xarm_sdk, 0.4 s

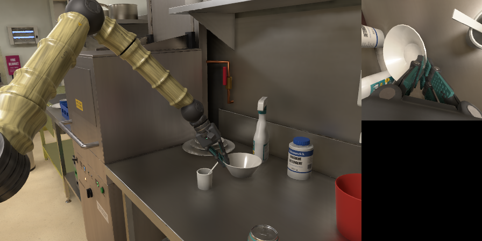R 653 -696 963, 2 -51 -86, -4 86 -51, 5. Camera -425 -712 1425, 95 16 -27, 15 -99 -4
arm.set_servo_cartesian([652.8, -696.4, 962.8, -149.4, 0.0, -177.3])
arm.set_gripper_position(39)

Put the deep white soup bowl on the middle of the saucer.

arm.set_servo_cartesian([678.3, -649.1, 1011.7, -148.7, -0.1, -170.0])
arm.set_gripper_position(0)
